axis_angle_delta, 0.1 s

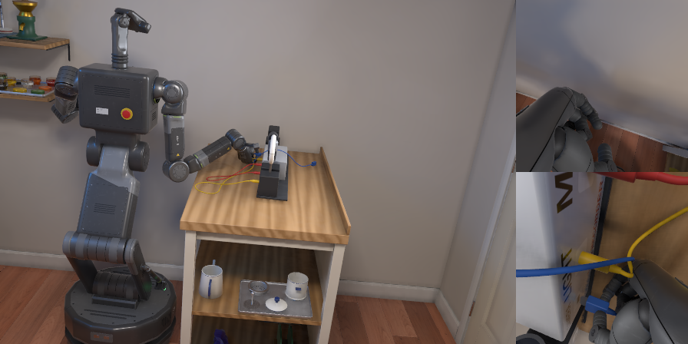R 304 -574 57, 90 -44 -4, -5 -1 -100, 1, tips 18 35 107, 19 57 109, 6 45 63, -10 43 56, -22 42 51. L 445 103 162, -1 -54 -84, -66 -63 41, 10, tips 17 -29 106, 17 -65 108, 6 -43 74, -10 -40 66, -22 -39 60. Base. Camera -1966 -690 812, 94 4 -35, 8 -99 9

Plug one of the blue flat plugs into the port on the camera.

right position: 0.0 0.0 0.1; rotation: -0.52 0.62 0.58 0.8; gripper: 0.0; thumb: 0.3 2.6 -1.9; index: 0.6 -2.6 -2.1; middle: 0.0 0.0 0.0; ring: 0.0 0.0 0.0; little: 0.0 0.0 0.0
left position: 0.0 0.0 0.0; gripper: 1.0; thumb: 0.0 0.0 -0.1; index: 0.0 0.0 0.0; middle: 0.0 0.0 0.0; ring: 0.0 0.0 0.0; little: 0.0 0.0 0.0
base: 0.0 0.0 0.0
